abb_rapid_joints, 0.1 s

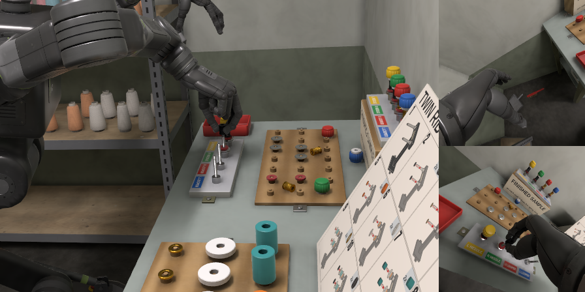R joints 130 50 -118 131 -118 78 -80, 469 -198 84, 4 -1 -100, 97 -26 4, 7, tips 15 35 124, 24 57 125, 6 58 125, -10 43 56, -22 42 51. L joints 96 61 -55 122 73 -99 55, 468 252 196, 0 0 -100, -100 0 0, 96, tips 15 12 123, 21 -106 124, 4 -106 125, -13 -107 122, -28 -104 102. Torso joints 177. Base. Camera 363 -1309 508, 8 92 -39, 99 -12 -7
T_ROB_R: MoveAbsJ [130.1,49.6,-118.3,130.7,-118.3,77.8,-80.4], vmax, fine, tool0;
T_ROB_R: g_MoveTo 7.0;
T_ROB_R: Set_thumb [15.0,35.4,123.9];
T_ROB_R: Set_index [23.7,57.2,124.9];
T_ROB_R: Set_middle [6.0,57.6,124.7];
T_ROB_R: Set_ring [-10.4,43.0,55.7];
T_ROB_R: Set_little [-21.9,42.0,50.7];
T_ROB_L: MoveAbsJ [95.9,60.6,-54.6,122.5,73.2,-98.6,54.6], vmax, fine, tool0;
T_ROB_L: g_MoveTo 96.0;
T_ROB_L: Set_thumb [15.1,12.0,123.1];
T_ROB_L: Set_index [21.1,-105.7,124.2];
T_ROB_L: Set_middle [4.0,-106.2,125.3];
T_ROB_L: Set_ring [-12.5,-106.9,121.5];
T_ROB_L: Set_little [-28.1,-104.4,102.2];
Set_torso [176.9];
Set_base [0.0,0.0,0.0];

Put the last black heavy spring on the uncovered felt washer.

T_ROB_R: MoveAbsJ [127.9,49.4,-119.2,130.9,-121.2,77.3,-78.8], vmax, fine, tool0;
T_ROB_R: g_MoveTo 0.0;
T_ROB_R: Set_thumb [15.4,42.8,121.8];
T_ROB_R: Set_index [22.7,53.0,123.4];
T_ROB_R: Set_middle [5.9,54.1,123.1];
T_ROB_R: Set_ring [-10.1,42.5,55.8];
T_ROB_R: Set_little [-21.5,42.0,50.6];
Set_base [-0.1,-0.1,0.0];
